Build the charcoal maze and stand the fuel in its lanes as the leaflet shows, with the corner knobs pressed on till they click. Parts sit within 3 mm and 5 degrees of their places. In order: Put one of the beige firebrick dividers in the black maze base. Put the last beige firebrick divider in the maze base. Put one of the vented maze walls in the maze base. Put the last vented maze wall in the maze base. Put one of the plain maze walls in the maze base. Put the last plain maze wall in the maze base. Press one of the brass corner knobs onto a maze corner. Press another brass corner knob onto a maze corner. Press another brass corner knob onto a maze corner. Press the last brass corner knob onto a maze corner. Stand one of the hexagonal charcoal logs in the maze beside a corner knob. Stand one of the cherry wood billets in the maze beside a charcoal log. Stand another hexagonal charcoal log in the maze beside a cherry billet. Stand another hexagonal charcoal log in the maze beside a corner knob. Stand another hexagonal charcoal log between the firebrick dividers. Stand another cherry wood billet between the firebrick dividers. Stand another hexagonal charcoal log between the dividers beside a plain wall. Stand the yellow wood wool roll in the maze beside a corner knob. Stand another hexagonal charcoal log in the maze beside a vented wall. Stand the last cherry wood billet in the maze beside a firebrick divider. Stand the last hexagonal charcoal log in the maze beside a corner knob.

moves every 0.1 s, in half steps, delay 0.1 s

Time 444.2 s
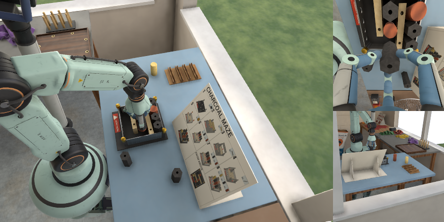C557 R476687367499600500596501472036t500476645i524512646m476513646e417580322

R503524501
R500534500
R497544499i488497495
R498554501
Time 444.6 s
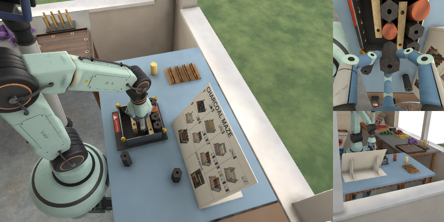C557 R476692367498600500596502471036t500476645i524512646m476513646e420580325

R500560500
R500558500i488497496
R499552498
R499538498m512497496
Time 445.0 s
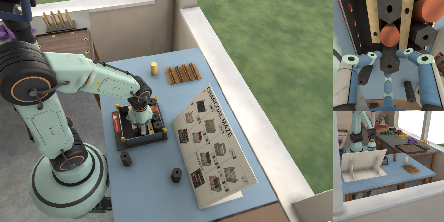C557 R476704367498600500596502471036t500476645i524512645m475513646e428581330

R499524498
R500510500
hold
R500500500
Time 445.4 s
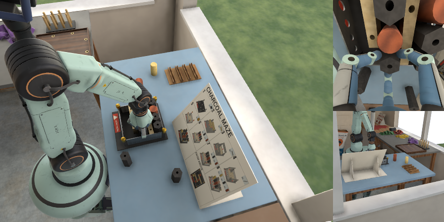C557 R476710367498600500596502471036t500476645i524513645m476513646e433582333

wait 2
R500502500498498501500
R499506498t500503499i491497497m509498497
R499504498498498501500t500501500i497499499m503499499
Rt500499500i501501500m499501500
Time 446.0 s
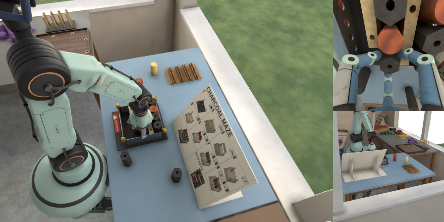C557 R476711367498600500596502472036t500476645i524512645m476513646e433582333

R500502500t500497500i502502500m497502500
Rt500496500i502502500m497502500
hold
Ri501501500
